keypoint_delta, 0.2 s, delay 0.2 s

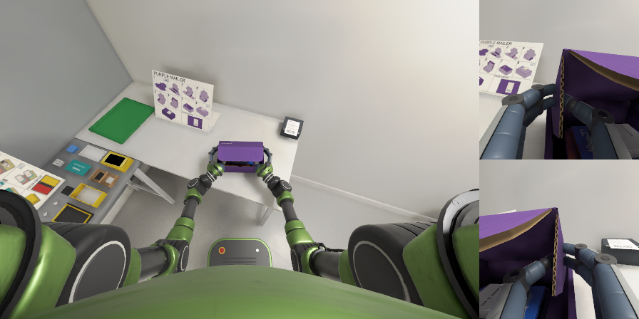R 117 776 507, -7 -10 99, 100 0 8, 0, tips 0 -4 140, 12 12 145, -12 11 146. L -107 775 512, 13 -10 99, 99 1 -13, 0, tips 0 4 141, 12 -11 145, -12 -12 145. Base. Head 0 60. Camera 906, 0 87 50, 100 0 0

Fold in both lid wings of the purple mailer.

R502505497497501500497501500t500511494i500487495m500485493 L498506497502501500502501500t500499500i500501500m500501500 B500500500
